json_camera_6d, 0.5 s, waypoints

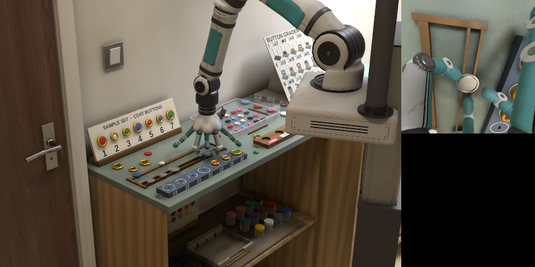R 23 66 2192, 1 92 40, 1 40 -92, 43, tips 0 -29 133, 112 -37 129, 17 24 133, -17 24 133, -111 -36 131. Base. Camera 955, -1 -92 -40
{"arm": {"position": [0.023, 0.066, 2.192], "rotation": [1.000, -0.012, 0.005, 0.010, 0.398, -0.917], "gripper": 0.043, "thumb": [0.000, -0.029, 0.133], "index": [0.112, -0.037, 0.129], "middle": [0.017, 0.024, 0.133], "ring": [-0.017, 0.024, 0.133], "little": [-0.111, -0.036, 0.131]}, "base": [0.000, 0.000, 0.000]}

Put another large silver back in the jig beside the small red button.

{"arm": {"position": [0.023, 0.072, 2.195], "rotation": [1.000, -0.011, 0.005, 0.009, 0.399, -0.917], "gripper": 0.031, "thumb": [0.000, -0.026, 0.132], "index": [0.112, -0.036, 0.130], "middle": [0.013, 0.017, 0.132], "ring": [-0.012, 0.017, 0.133], "little": [-0.113, -0.037, 0.129]}, "base": [0.000, 0.000, 0.000]}
